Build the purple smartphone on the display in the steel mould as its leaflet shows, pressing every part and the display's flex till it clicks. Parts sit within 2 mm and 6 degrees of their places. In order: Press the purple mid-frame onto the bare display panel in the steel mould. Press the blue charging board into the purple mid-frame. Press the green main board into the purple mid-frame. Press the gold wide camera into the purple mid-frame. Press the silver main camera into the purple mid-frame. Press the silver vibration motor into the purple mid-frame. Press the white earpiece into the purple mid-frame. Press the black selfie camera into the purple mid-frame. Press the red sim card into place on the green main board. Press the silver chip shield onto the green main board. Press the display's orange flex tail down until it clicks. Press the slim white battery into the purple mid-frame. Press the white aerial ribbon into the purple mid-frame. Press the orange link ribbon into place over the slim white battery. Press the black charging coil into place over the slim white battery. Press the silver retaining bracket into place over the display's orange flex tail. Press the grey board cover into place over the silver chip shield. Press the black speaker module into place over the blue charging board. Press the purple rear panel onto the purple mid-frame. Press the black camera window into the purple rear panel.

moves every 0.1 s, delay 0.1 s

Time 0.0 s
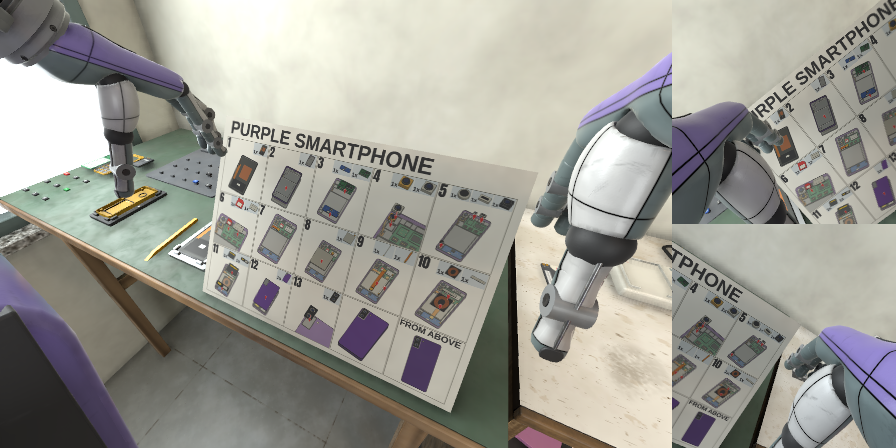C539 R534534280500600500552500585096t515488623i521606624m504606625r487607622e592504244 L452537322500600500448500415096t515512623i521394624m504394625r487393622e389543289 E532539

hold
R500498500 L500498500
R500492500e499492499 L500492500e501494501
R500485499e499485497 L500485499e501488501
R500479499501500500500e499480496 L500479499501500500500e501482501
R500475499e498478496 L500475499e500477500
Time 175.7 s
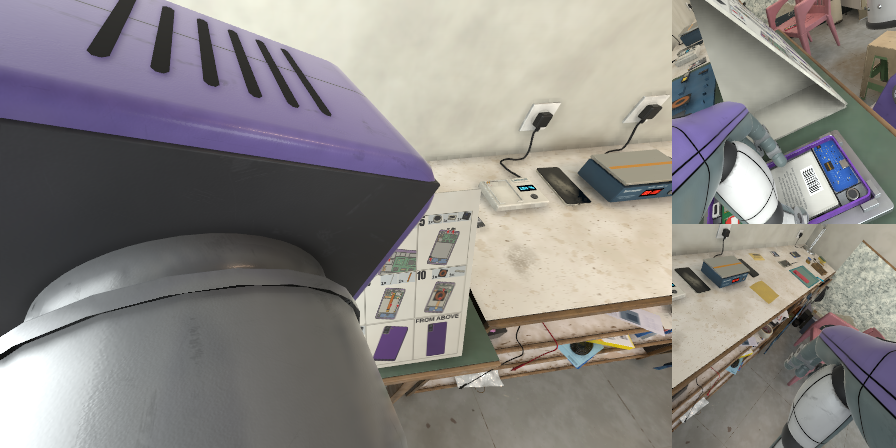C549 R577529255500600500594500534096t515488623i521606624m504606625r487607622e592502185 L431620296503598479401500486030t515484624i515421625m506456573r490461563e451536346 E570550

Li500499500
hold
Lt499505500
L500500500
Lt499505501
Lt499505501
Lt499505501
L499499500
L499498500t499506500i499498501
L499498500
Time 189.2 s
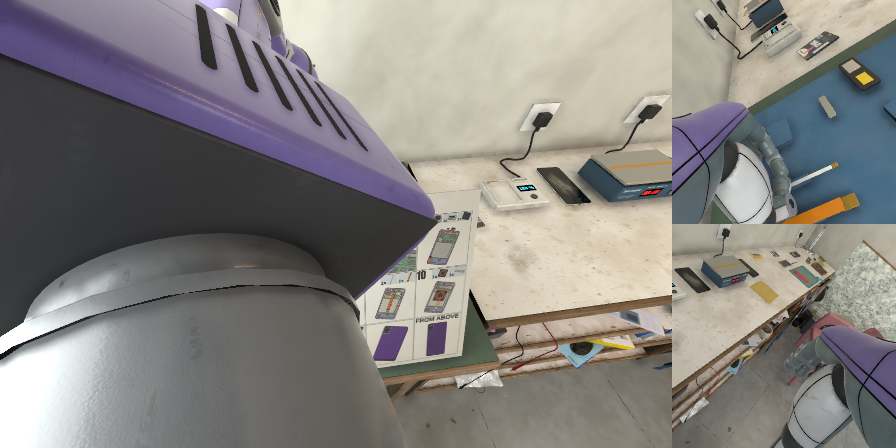C549 R577529255500600500594500534096t515488623i521606624m504606625r487607622e592502185 L516624392503600496403502476000t518460606i519447608m507457570r490459562e474515353 E570550

L500505500m500500502
L500503500m500500502
Lt500501500i500499500
hold
Lt500497500i500503500
Lt500495500i501505500
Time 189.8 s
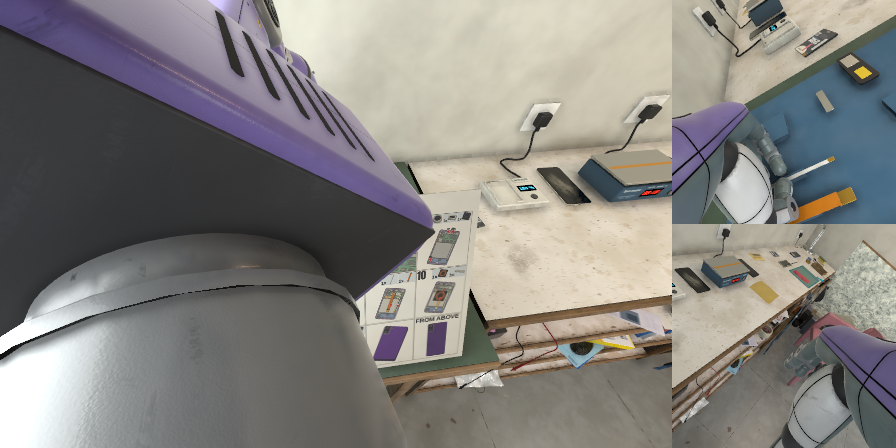C549 R577529255500600500594500534096t515488623i521606624m504606625r487607622e592502185 L516626392503600495403502477000t518463606i519443608m507457574r490460566e473519353 E570550

hold
Lt500496500i501504500
Lt500500499i500501499r500500499
Lm500500498r500500498
hold
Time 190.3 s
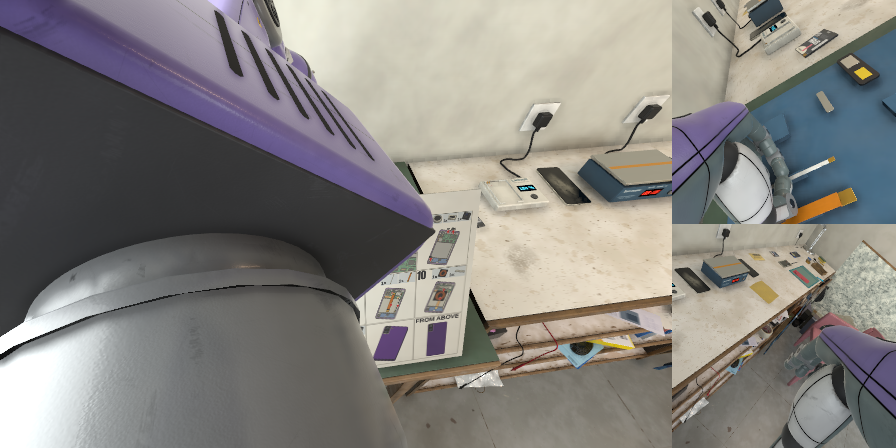C550 R576538255500600500594500534096t515488623i521606624m504606625r487607622e591511186 L514634393503600495403502476000t518460607i519446608m507457574r490460565e472527353 E570550

Lt500498499i500502500m500500498r500500498
Li500502500m500500498
hold
hold
L500500500
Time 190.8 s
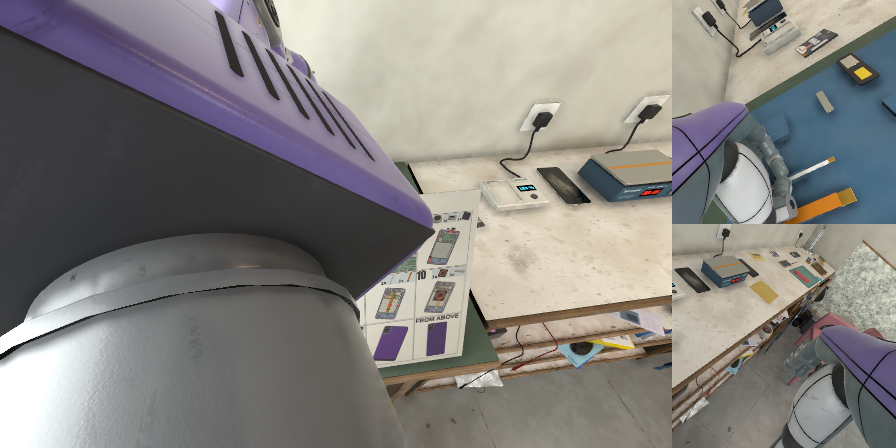C549 R577529255500600500594500534096t515488623i521606624m504606625r487607622e592502185 L516626392503600495403502477000t517461607i519447608m507457571r490460563e473518353 E570550

L500498500
L500495500
L501492500
L500489500
L500488500
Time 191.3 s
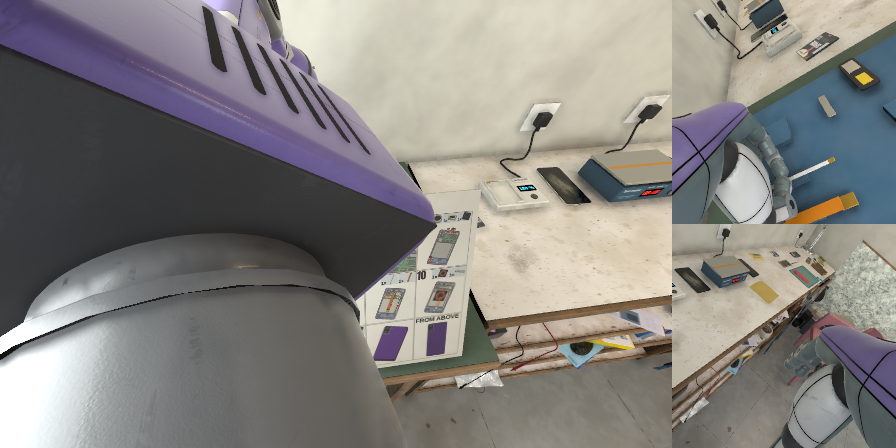C549 R577529255500600500594500534096t515488623i521606624m504606625r487607622e592502185 L516623392503600495403502477000t517461607i519447608m507457570r490460563e474516353 E570550

L500492500
hold
hold
hold
L494495494
L487490487e498480495
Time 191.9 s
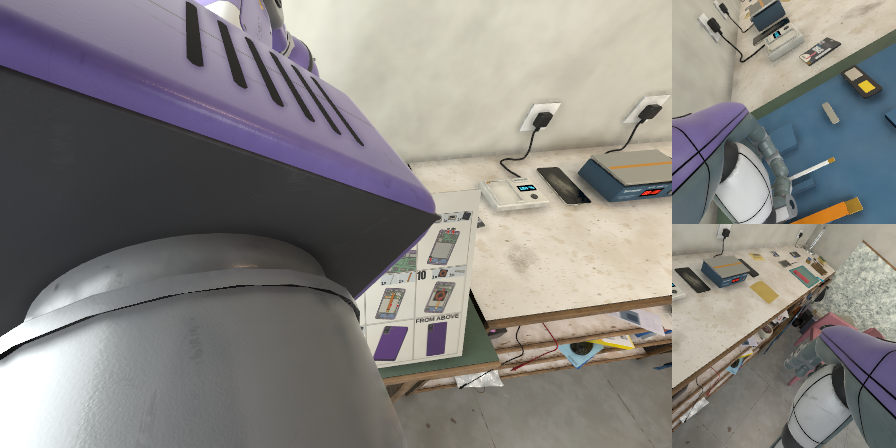C549 R577529255500600500594500534096t515488623i521606624m504606625r487607622e592502185 L516620392503600495403502477000t517461607i519447608m507457570r490460563e475513352 E570550

L476491476e493478494
L466496467500500500500e486479492
L462499463e485483492
L461501462e489486493
L462500463e491488494
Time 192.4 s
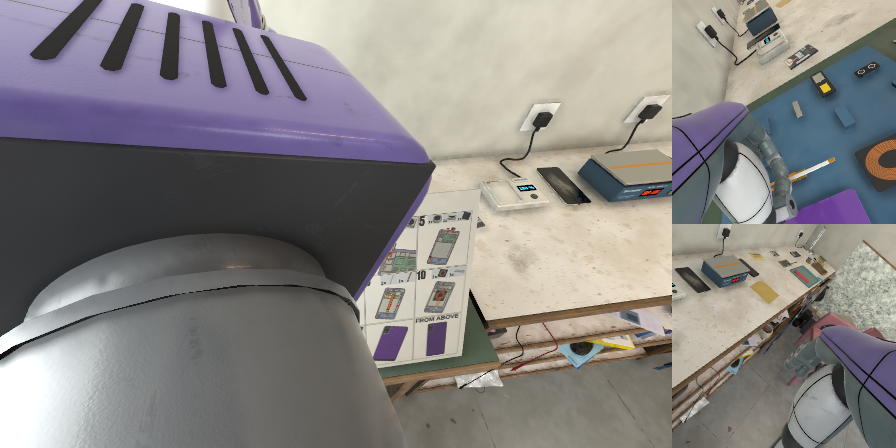C549 R577529255500600500594500534096t515488623i521606624m504606625r487607622e593503185 L501617378503600496403502476000t517461607i519447608m507457570r490460563e470503349 E570550

L462500463500500499500e493493496
L462501463e494496497
L461501463
L461500463499500500500
L462500462
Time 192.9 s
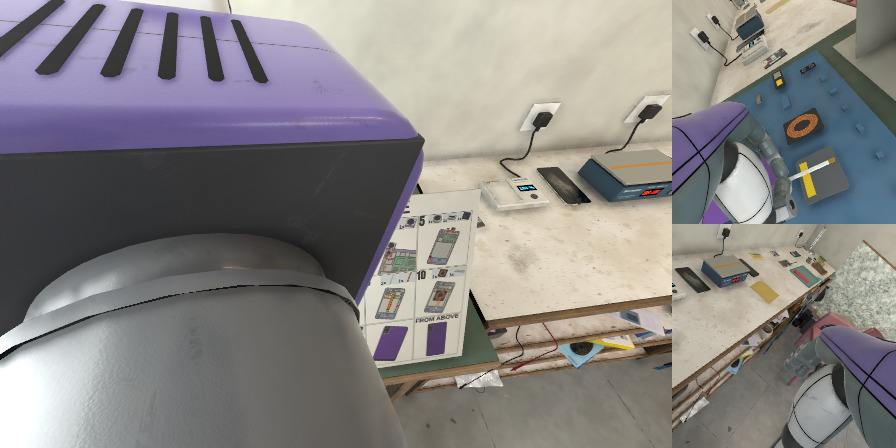C549 R577529255500600500594500534096t515488623i521606624m504606625r487607622e592502185 L480617357505600497403504476000t517461607i519447608m507457570r490460563e465499347 E570550

L463501461
L465501461
L466501459
L468501456500500499500
L471501454
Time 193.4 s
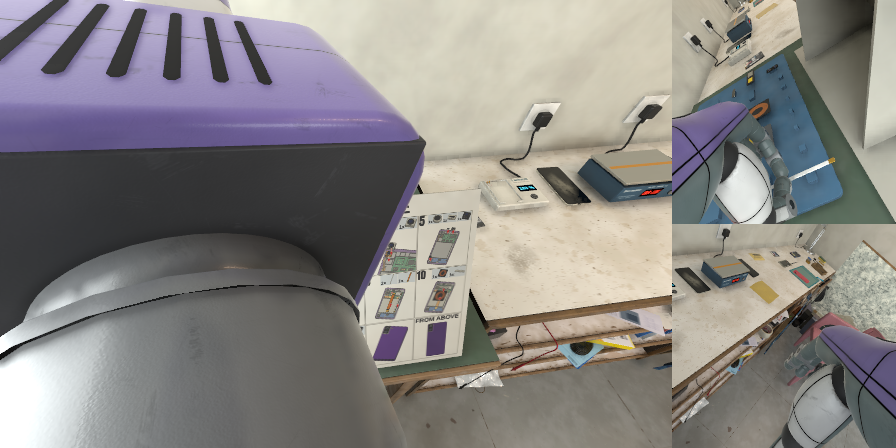C549 R577529255500600500594500534096t515488623i521606624m504606625r487607622e592502185 L460617336505600496403504476000t517461607i519447608m507457570r490460563e462505348 E570550

L475501454
L476501453499500500500
L475501452
L476505454
L479510458
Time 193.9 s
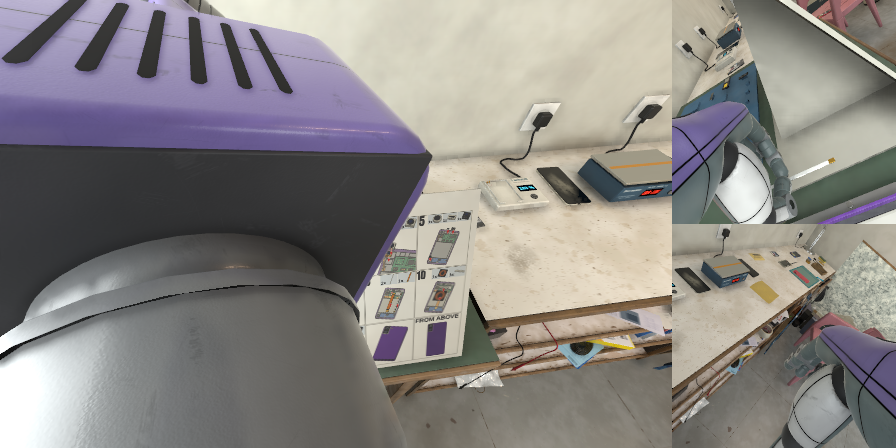C549 R577529255500600500594500534096t515488623i521606624m504606625r487607622e592502185 L445617310506600496403505475000t517461607i519447608m507457570r490460563e456523348 E570550

L487513474
L494514489500500500500
L499509497
hold
hold
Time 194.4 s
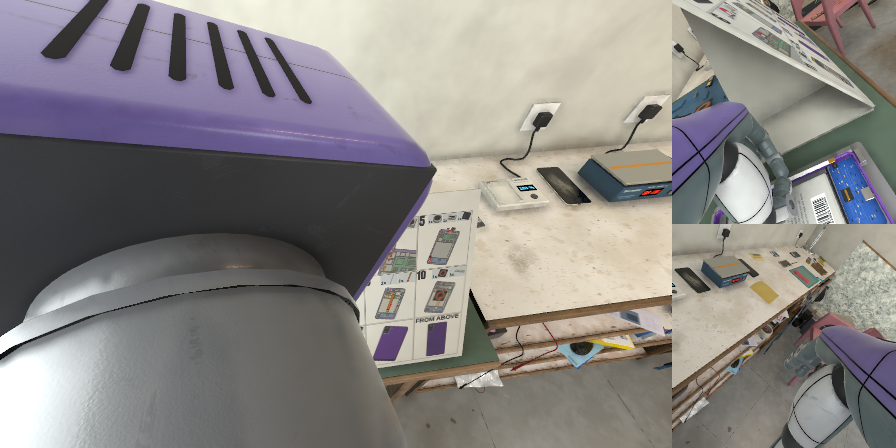C549 R577529255500600500594500534096t515488623i521606624m504606625r487607622e592502185 L439622298507600496403505475000t517461607i519447608m507457570r490460563e451540345 E570550

L500500501
hold
L500501501499499501500
L500502501499499502500
L500503500
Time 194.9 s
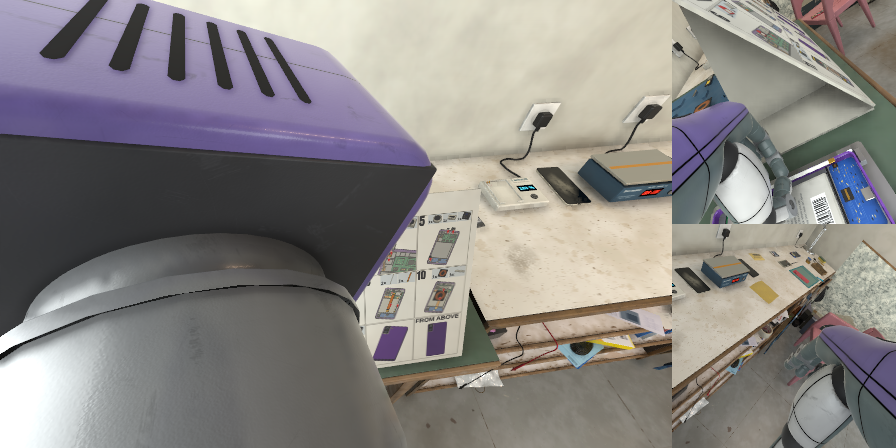C549 R577529255500600500594500534096t515488623i521606624m504606625r487607622e592502185 L439623298506600496403505475000t517461607i519447608m507457570r490460563e451539345 E570550

hold
L500501500t500499500i500501500
L500501500t500501500i500499500
Lt500502500i500498500
Lt500503500i500497500
